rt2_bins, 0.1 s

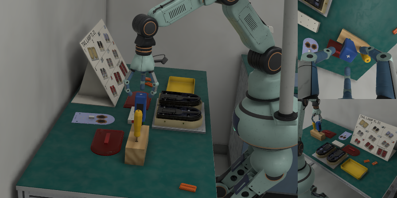R 468 297 238, 0 1 -100, -1 100 1, 70, tips 0 -43 146, 37 22 146, -38 22 147. Base. Camera 321 1789 871, 7 -91 -40, -99 -10 6

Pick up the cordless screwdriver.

0 128 128 116 128 128 128 129 128 128 128 128 128 128 128 128 128 128 128 128
